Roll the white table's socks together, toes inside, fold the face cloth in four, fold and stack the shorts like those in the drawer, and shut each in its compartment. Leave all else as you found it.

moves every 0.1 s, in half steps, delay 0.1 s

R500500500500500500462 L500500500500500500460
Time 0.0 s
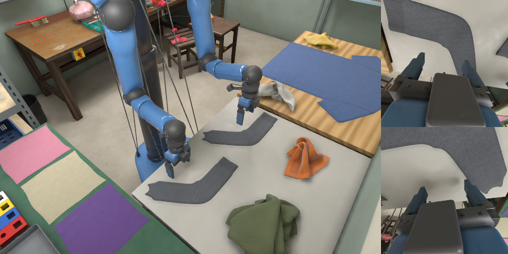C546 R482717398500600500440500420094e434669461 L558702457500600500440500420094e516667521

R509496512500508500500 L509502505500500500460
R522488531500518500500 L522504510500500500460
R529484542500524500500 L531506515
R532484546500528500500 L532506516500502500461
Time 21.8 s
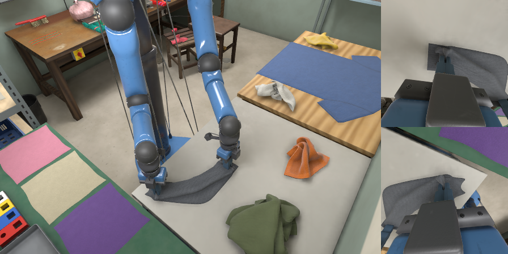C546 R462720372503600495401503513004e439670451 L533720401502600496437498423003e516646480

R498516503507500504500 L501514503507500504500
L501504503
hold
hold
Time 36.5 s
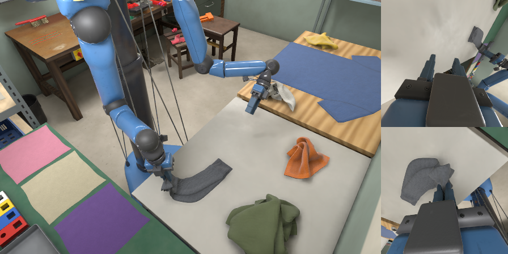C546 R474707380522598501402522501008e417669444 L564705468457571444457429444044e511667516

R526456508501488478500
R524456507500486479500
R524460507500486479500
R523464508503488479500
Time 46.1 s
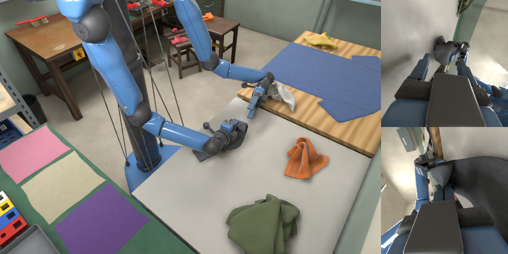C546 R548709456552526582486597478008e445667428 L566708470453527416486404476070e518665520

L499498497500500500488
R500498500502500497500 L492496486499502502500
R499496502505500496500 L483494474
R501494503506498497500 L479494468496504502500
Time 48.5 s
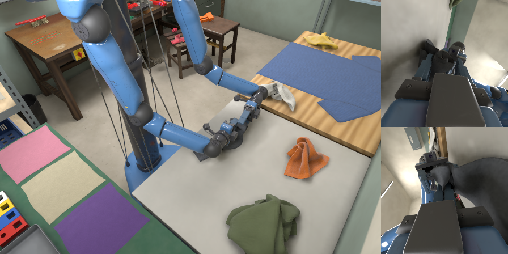C546 R548708457552518583491598485008e446666428 L551708446448518416491402485058e510667514

L499500502500500500460
L499500502500500500460
L498498499500500500490
L498492499499500502490
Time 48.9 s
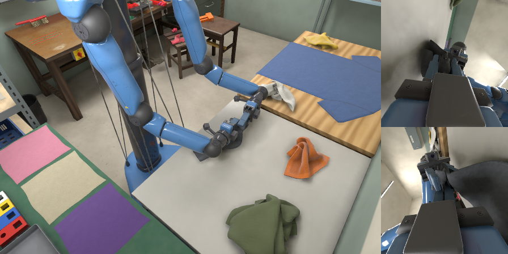C546 R548706457552517584492599485008e446667428 L551709446448518416490402485024e510667515

L498494499499500502490
L498494499500502500490
L497494501502502501491
L497496501501500503490
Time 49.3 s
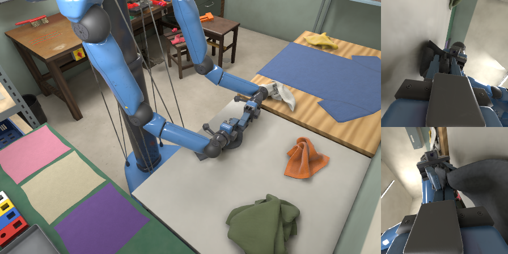C546 R548707457552516584492599486008e446666428 L551708446448518417490402485028e511667514

L496496500501500503491
L496496500501500503492
L496496500501500503490
L496494500499500502492
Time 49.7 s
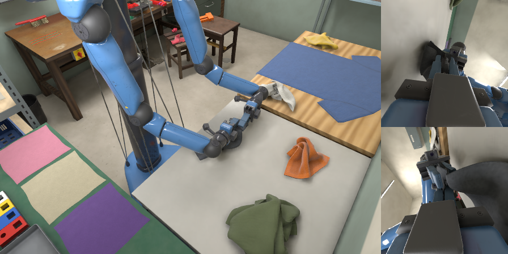C546 R548707457552516584492599486008e446667428 L551708446448518416490402485017e511667514

R503506499 L496496500501500503492
L496496500501500503492
hold
L497496501501502503492
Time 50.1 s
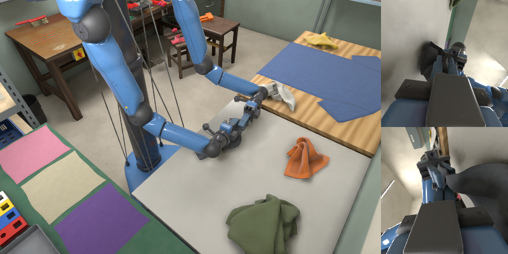C546 R548707457552516584492599486008e446667428 L551708446448518416490402485015e511667514

L497496501501502503492
L496496500502500501493
hold
hold
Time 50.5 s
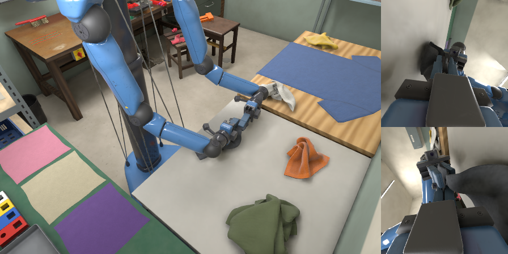C546 R548707457552516584492599486008e446667428 L551708446448518416490402485015e511667514

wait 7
R503506499497502501509
hold
hold
hold
hold
hold
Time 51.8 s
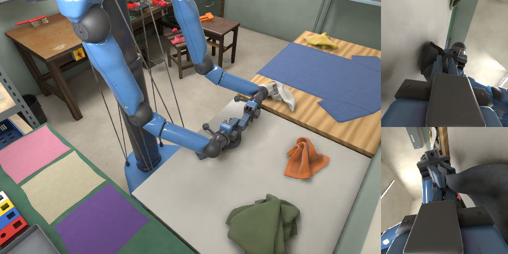C546 R547707457552516584492599486016e446667428 L551708446448518416490402485015e510667514

hold
hold
R499506493
R493504484
R490500478
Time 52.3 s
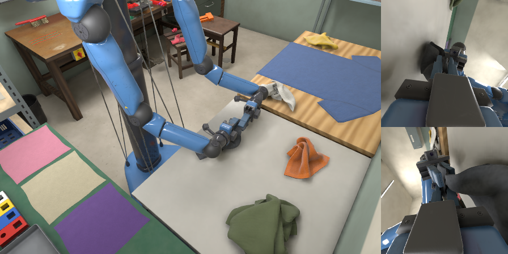C546 R547707456552517584492599486016e446667428 L551708446448518416490402485014e510667514

R488498472
R486498471
R485496473
R484496475
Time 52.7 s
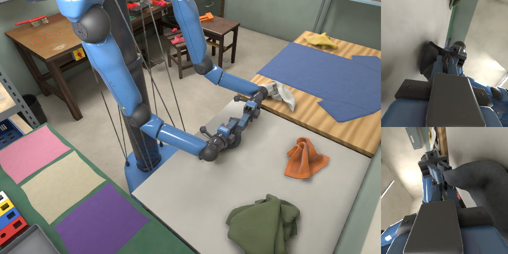C546 R544706451552517583491599485017e444667427 L551708446448518416490402485014e510667514

R484496475
R489496482
R495498493
hold
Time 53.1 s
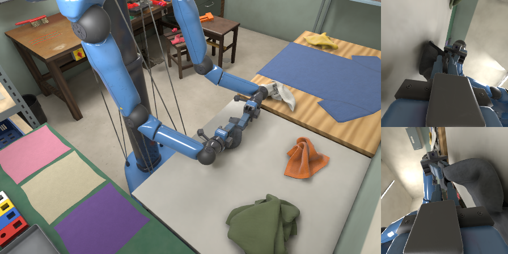C546 R541705446553517583491598485017e441667427 L551708446448518417491402485014e510667515

hold
hold
R486496480 L499500502504500498500
R472490461499500502500 L501500503507502495500
R467490453496500502500 L500498500510502494500
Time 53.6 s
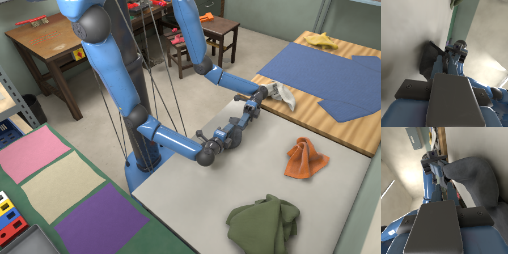C546 R539705443553518583491598485017e441668427 L551708446448520417489402483014e510667515

R467490453 L500498500510502494500
R467490453499498502500 L499500502508502493500
R467490456498500503500 L499498502509502492500
R467490461496502502500 L500498500516502488500
